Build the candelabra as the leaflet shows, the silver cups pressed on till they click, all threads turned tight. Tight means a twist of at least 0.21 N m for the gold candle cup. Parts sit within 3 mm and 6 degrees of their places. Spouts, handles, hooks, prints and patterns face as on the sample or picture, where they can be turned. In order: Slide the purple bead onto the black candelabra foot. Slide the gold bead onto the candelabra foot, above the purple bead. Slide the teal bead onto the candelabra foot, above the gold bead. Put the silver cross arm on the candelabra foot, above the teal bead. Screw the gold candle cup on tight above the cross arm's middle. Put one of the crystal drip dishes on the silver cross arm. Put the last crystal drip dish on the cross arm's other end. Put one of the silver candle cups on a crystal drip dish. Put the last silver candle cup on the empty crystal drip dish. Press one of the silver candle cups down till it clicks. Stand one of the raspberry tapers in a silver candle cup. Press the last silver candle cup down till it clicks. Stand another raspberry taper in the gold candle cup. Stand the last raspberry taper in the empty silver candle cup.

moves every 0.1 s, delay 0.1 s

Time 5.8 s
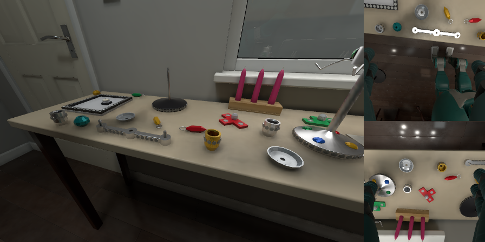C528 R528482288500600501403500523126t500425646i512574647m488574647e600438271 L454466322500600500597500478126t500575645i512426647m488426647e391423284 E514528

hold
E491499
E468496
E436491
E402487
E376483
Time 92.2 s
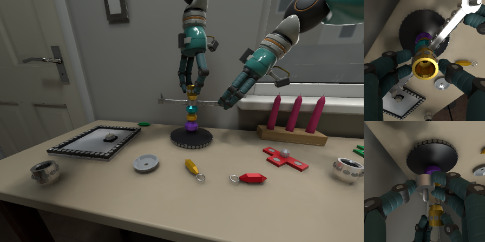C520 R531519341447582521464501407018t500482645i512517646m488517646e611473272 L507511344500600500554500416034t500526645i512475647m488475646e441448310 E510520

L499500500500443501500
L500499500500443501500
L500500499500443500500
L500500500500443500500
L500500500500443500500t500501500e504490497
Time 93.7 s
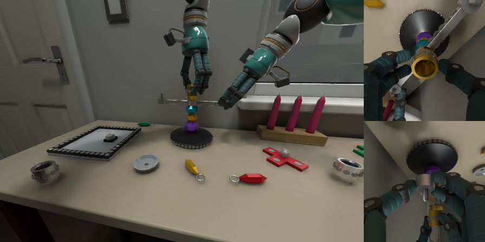C520 R531519341447582521464501407018t500482645i512517646m488517646e611473272 L507511344500600500445500583035t500527645i512475647m488475646e446435306 E510520

L500500501500443500500e508488494
L500500500500443500500t500496500i500504500m500503500
L500499500500448500500i500505500m500504500
L500500500500455500500t500496500
L500500501500473500500t500501500i500505500m500504500
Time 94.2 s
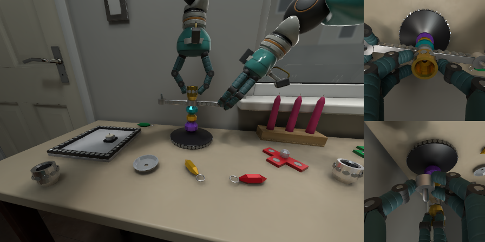C520 R531519341447582521464501407018t500482645i512517646m488517646e611473272 L507511344500600500400500499029t500524645i512478647m488477646e449430303 E510520

L500500500500490500500i500505500m500504500
Li500499500m500504500
L500500500i500499500m500504500
L500500500500503500500m500504500
L500501500500519500500t500496499i500504499m500502499
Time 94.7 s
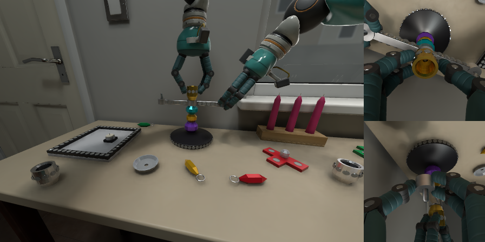C520 R531519341447582521464501407018t500482645i512517646m488517646e611473272 L507511344500600500402500483028t500526645i512479647m488482647e450429302 E510520

L500502500500537500500t500491498i500508498m500505498
L500502499500549500500t500490497i500509497m500506497
L500502499500554500500t500489497i500510497m500507498
L499502499500556500500t500487496i500511496m500508497
L499501499500557500500t500485495i500513496m500510497
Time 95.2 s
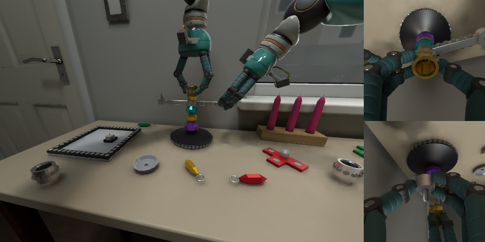C520 R531519341447582521464501407018t500482645i512517646m488517646e611473272 L507511344500600500417500556024t500524645i512481646m488484646e447433305 E510520

L499502499500558500500t500484494i500515495m500511496
L499502499500557500500t500482493i500516494m500513495e496507503
L498501500500557500500t500481493i500517494m500513495
L498501500500557500500
L498501501500557500500
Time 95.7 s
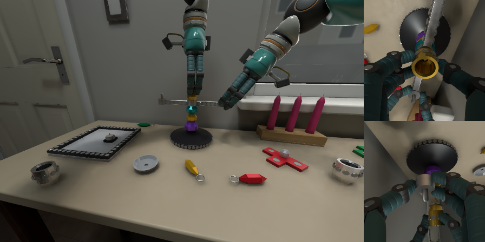C520 R531519341447582521464501407018t500482645i512517646m488517646e611473272 L507511344500600499507501600023t500523645i512481646m488484645e444438307 E510520

Rt500515494i500486495 L498501501501557500500
Rt500517492i500485494m500489496 L498501501501557500500
Rt500519492i500483494m500488496 L499501502500557500500e496508502
Rt500520491i500482493m500487495 L499501502500557500500
L499501502500557500500
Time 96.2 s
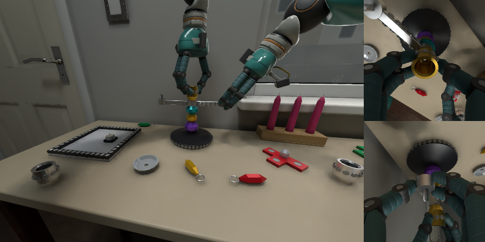C520 R531519341447582521464501407018t500482645i512517646m488516646e611473272 L507511344500600499590501543023t500523645i512481646m488484645e442443309 E510520

L499501502500557499500e497507503
L500501502500557499500
L500501502501558499500
L501501502500555499500
L501501502500542500500
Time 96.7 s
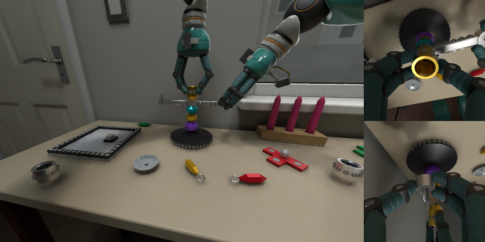C520 R531519341447582521464501407017t500482645i512517646m488516646e611473272 L506511344500600500583500444023t500523645i512481646m488484645e441446310 E510520

R500500501500500500500 L500500500500498500500
hold
hold
L501500501
hold
Rt500518492i500483494m500488496 Lt500480492i500518493m500512496
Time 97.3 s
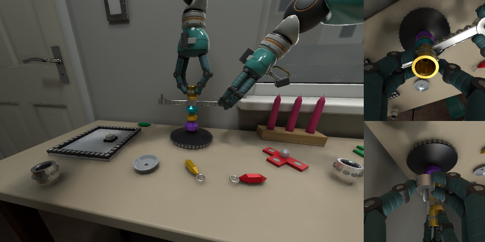C520 R531519341447582521464501407017t500482645i512517646m488516646e611473272 L506511344499600500578500438022t500523645i512481646m488485645e440447310 E510520

Rt500513494i500487495m500492497 L501500501500503500500t500473487i500524490m500518493
L501500502500509499500t500472486i500525489
L502501502500514499500t500471486i500526489m500519492
Rt500514494m500491497 L502501502501517500500
Rt500516493i500485494m500490496 L502501502501517500500
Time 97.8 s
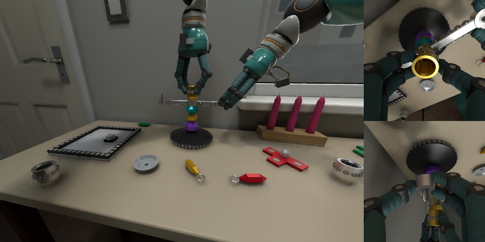C520 R531519341447582521464501407018t500482645i512517646m488516646e611473272 L506511344500600500568500427022t500522644i512481646m488486645e440448310 E510520

Rt500518493i500483494m500488496 L502501502500516499500
Rt500520491i500482493m500487495 L502501501500511499500
hold
hold
R500500499
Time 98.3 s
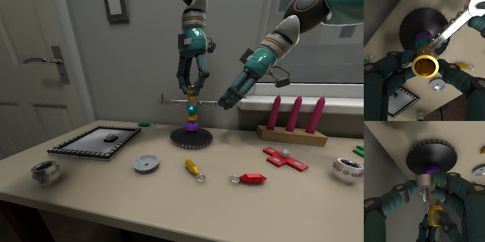C520 R531519341447582521464501407017t500482645i512517646m488516646e611473272 L506511344500600501554501416021t500522644i512481646m488486645e440449310 E510520

R500500498
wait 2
Rt500515494i500486495m500490497 Lt500478491i500521492m500514495
Rt500505498i500495499m500497499 L502500501t500492498i500507498m500505499
Rt500499500i500501500m500501500 Lt500501500i500499500m500499500
R501499500 Lt500502500i500498500m500498500
R504495498t500499500i500502500m500502500 Lt500503500i500497500m500497500
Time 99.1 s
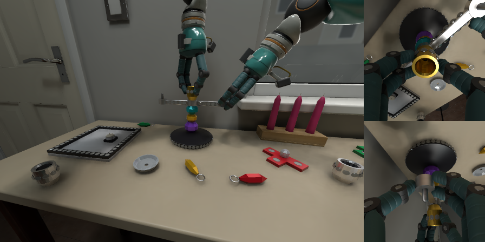C520 R531519340447582521464501407021t500480645i512518647m488517646e611473272 L506511344500600501554501416025t500524645i512479647m488485646e440449310 E510520

R508490496t500498500i500502500m500502500 L502499501t500499500i500501500m500501500
R514489489499499498500t500492500i500508500m500508500 L501493500t500504500i500495500m500496500
R518491480498498495500t500483500i500516500m500517500 L499488497t500514500i500486500m500481500
R523493470497498492500t500477500i500523500m500524500 L491487488t500525500i500478500m500468499
R527495462496497490500t500481500i500520500m500520500 L482491477t500519500i500480500m500474500e475488496
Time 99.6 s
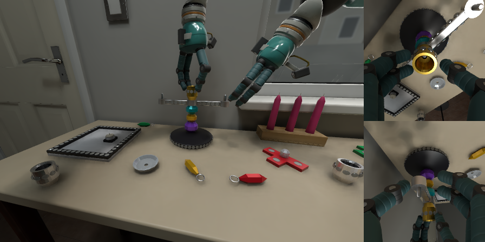C520 R538514334450585519466501406044t500468645i512529647m488529646e615470268 L506508343500600501553500415045t500534645i512471647m488473646e440448310 E510520

R529497457496497490500m500513500e510489485 L474500468500499500500t500509500m500487500e465489493
R530498456496497490500e520483471 L469512462
R531501456496497490500 L468525460499498500500
R530499457497496490500 L470529462499498500500
R529503456496496489500 L473535465
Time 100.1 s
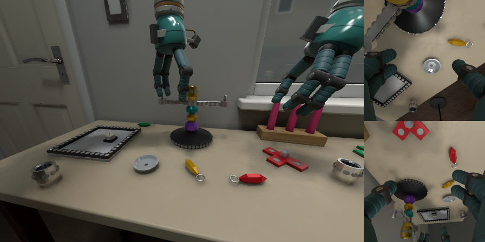C520 R554514311467594511471501404075t500453645i512545647m488545647e626461253 L491513325500600501555501417076t500547645i512455647m488454646e421444307 E510520

R529505456496497489500 L475538469499499501500
R529509457497497490500 L479536474e482510497
R528513457497496490500 L484531479500499500500
R526518460497496489500 L489523486500499500500
R524524464497497489500 L493515492
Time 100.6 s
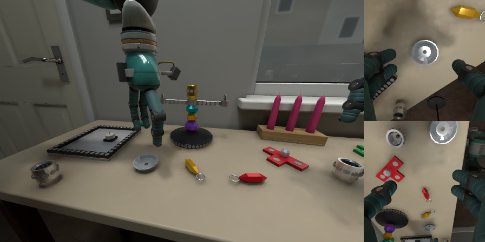C520 R570518288485599505477502403075t500453645i512545647m488545646e633455236 L480531311500600501557501418076t500547645i512455647m488454646e410450304 E510520

R518529473497498491500 L497508496
R511529482497498493500
R505524492498498494500
R501517497e499504508 L500500501
R500508499500499498500
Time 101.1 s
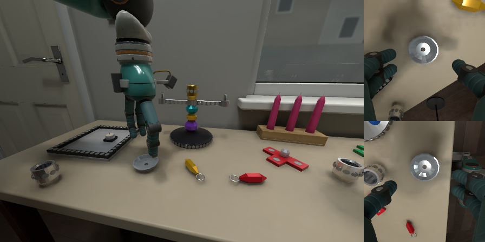C520 R577532277499600501481501402075t500453645i512545647m488545646e635457231 L479534309500600501557501418076t500547645i512455647m488454646e409452304 E510520

R500502500
hold
hold
R500509501t500505500i500496500m500496500 L499508500t500495500i500504500m500504500
R500518501i500495500m500495500 L499517499i500505500m500505500
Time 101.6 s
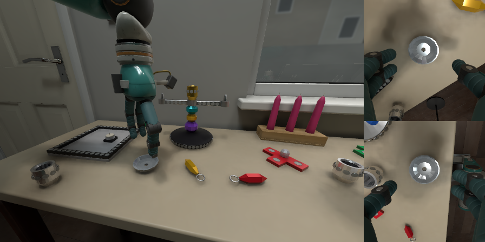C520 R577534277501600501482501402075t500453645i512545647m488545646e634458232 L479535310500600501557501418076t500547645i512455647m488454646e409452304 E510520

R500526501t500505500m500495500 L499525499t500495500m500505500
R500528501500501501500t500502500i500499500m500499500 L500527500t500495500i500505500m500505500
R500523501t500506500i500496500m500496500 L499523500t500495500i500505500m500505500
R500516500t500505500i500495500m500495500 L499516500t500495500i500505500m500505500
R500508500t500505500 L500508500t500495500i500505500m500505500
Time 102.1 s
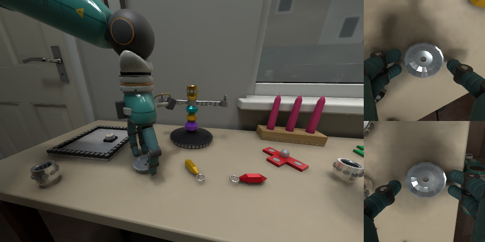C520 R577547278500600501481500402062t500461645i512540647m488540647e634464235 L478547309499600500557501418060t500539645i512462647m488461646e410459306 E510520

Rt500505500i500495500m500495500 Lt500495500i500505500m500505500
Rt500505500i500495500m500495500 Lt500495500i500505500m500505500
Rt500505500i500495500m500495500 Lt500495500i500505500m500505500
Rt500499500i500495500m500495500 Lt500499500i500501500m500501500
Rt500501500i500499500m500499500 Lt500496499i500503499m500502499
